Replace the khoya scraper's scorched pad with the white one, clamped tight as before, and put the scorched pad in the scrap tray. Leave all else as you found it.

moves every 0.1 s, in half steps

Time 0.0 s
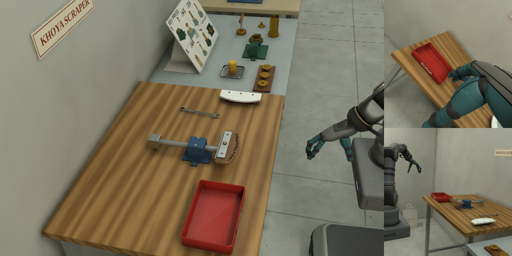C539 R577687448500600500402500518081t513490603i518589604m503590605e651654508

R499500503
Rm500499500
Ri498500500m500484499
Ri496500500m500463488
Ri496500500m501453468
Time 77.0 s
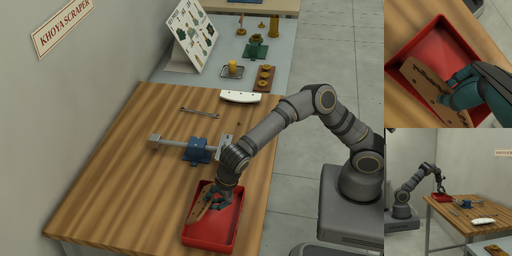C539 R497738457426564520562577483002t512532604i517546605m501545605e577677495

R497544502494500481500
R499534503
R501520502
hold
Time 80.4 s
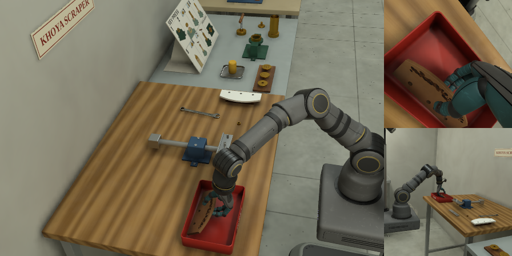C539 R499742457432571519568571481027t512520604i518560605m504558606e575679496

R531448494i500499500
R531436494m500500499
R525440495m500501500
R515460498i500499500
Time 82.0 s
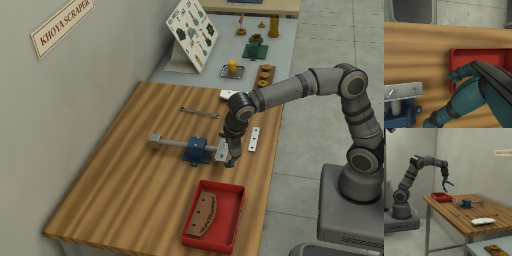C539 R513718496464566566514574434081t513493604i518586605m503586606e599664499

R513498621491618521500
R513500617490618524500
R512498615491618525500e503502517
R511498613492618527500
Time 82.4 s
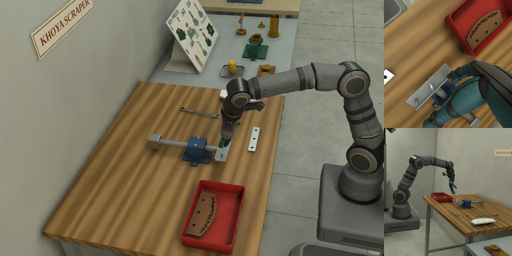C539 R517718517506568573457568441081t513493604i518586605m503586606e601663500

R509498614493618529500
R511498613494618531500
R511498613495616532500
R514498614496616534500
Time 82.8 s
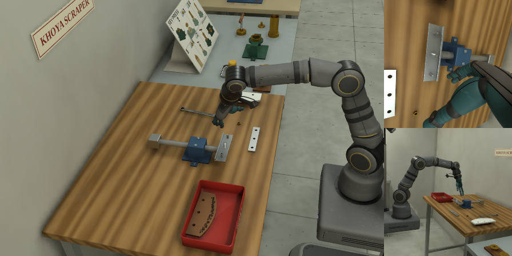C539 R520718536539575554417554485081t513493604i518586605m503586606e599665503

R515498616497614536500
R518498618501614538500
R519498620501614538500
R520496622505614541500
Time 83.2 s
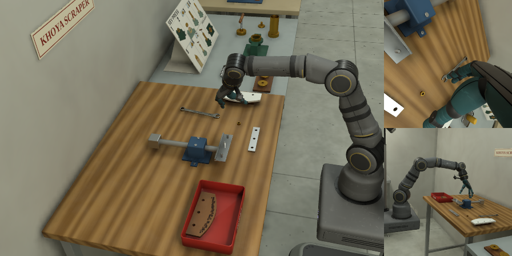C539 R524718555548585522418535545081t513493604i518586605m503586606e597666507

R522498625505614541500
R525498630508612543500
R528498636511612544500
R529498642513610543500
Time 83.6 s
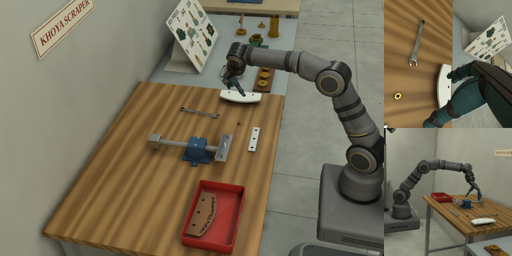C539 R528718577531595498459515590081t513493604i518586605m503586606e594670513

R531502645515604542500e471548555
R530520639514592538500
R528542627516578532500
R521574594514560524500
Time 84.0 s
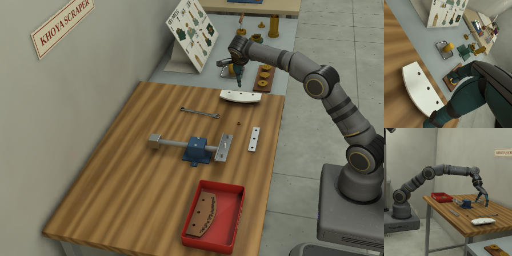C539 R533722600507600496510503599081t513493604i518586605m503586606e588679523

R513596564513546518500
R507600533507526512500
R503586514504512507500
R502554503
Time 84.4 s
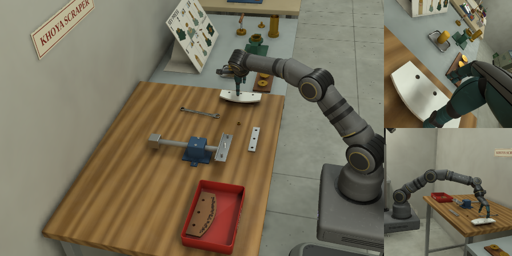C539 R534739607500600500526500597081t513493604i518586605m503586606e586684526

hold
hold
hold
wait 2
R500516500
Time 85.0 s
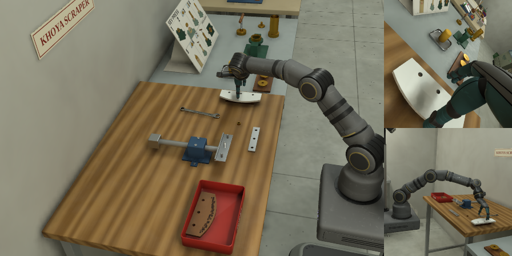C539 R534740606500600500526500597081t513493604i518586605m503586606e586684526

R498534501
R498544501
R500538500
R502524499
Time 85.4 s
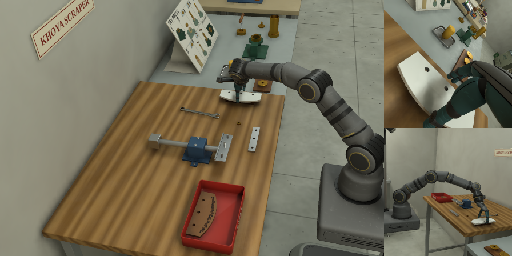C539 R534747606500600500526500597081t513493604i518586605m503586606e585686526

hold
hold
hold
Rt500503500i500499500m500498500
Rt500505500i500497500m500496500
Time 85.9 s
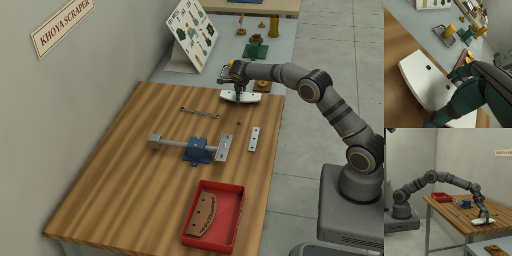C539 R534748606500600500526500597078t513495605i518584606m503585606e585686526

Rt500505500i500497500
Rt500505500i500496500m500496500
Rt500505500i500496500m500496500
Rt500505500i500496500m500496500
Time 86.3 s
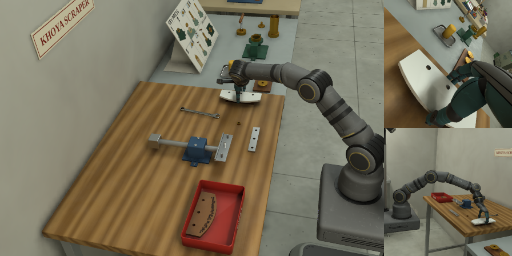C539 R534748606500600500526500597066t513501605i518579606m504580606e585686526

Rt500505500i500497500m500496500
Rt500499500i500502500m500496500
Rt500505500i500498500m500499499
Rt500516500i500491501m500496500
Rt501526498i500484500m500493499
Rt501528497i499483500m500491500
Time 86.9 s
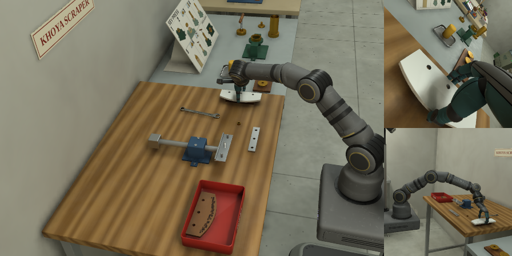C539 R534748606500600500526500597062t513504605i518578606m503578605e585686526

Ri499482499m500489499
R498496501
R498492501t501527496
R500486500
R500478500
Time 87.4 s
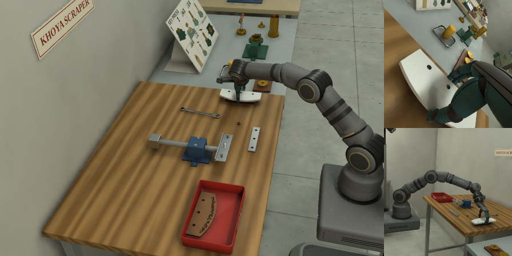C539 R534747606500600500526500597061t513504604i517577605m503578605e585686526

R500468500
R500462500
R500470500
hold
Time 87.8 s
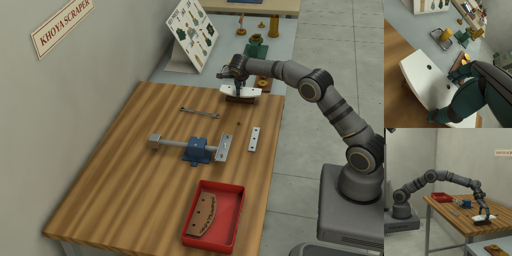C539 R534741606500600500526500597061t513504604i517577605m503578605e586685526

hold
hold
R500468500
R500438496500496500500
R496418481502488499500
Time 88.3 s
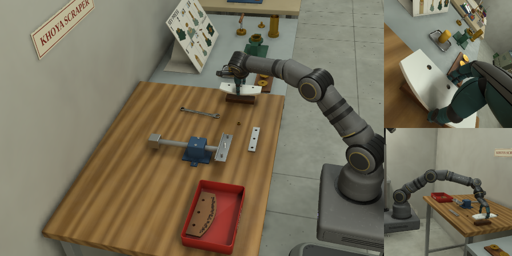C539 R534737606500600500525500597061t513504604i517577605m503578605e586684526

R494426460502478499500
R487450425500464500500
R484472394500450500500e560422439
R480490371500436500500
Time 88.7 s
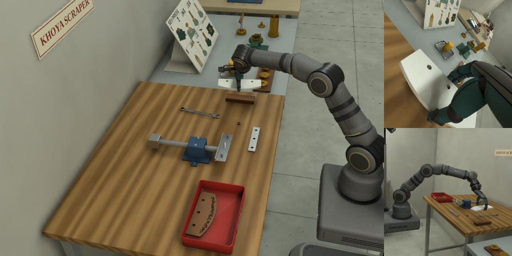C539 R532727596500600500507500600061t513504604i517577605m503578605e592674518

R477496361500424500500
R478498359499416498500
R477498357499410498500
R478498359499408498500
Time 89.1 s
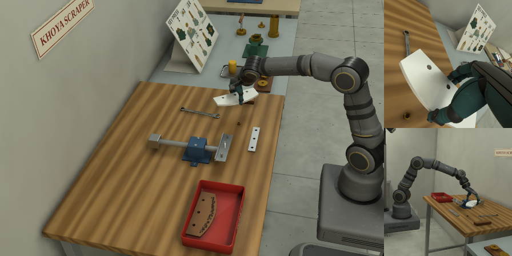C539 R528727572500600501460499592061t513504604i517577605m503578605e604664506

R476498360500408500500
R476498360500412500500
R476498360500418500500
R476500360499426498500
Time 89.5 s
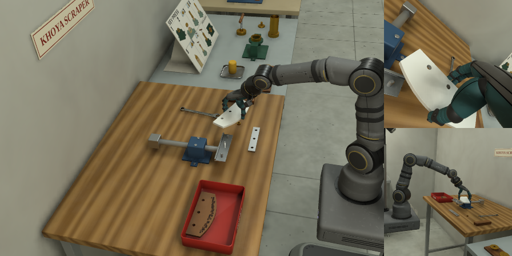C539 R523727547500600502419499558061t513504604i517577605m503578605e612660496

R475500362497436499500
R477502373497452499500
R479506390497466499500
R486518425
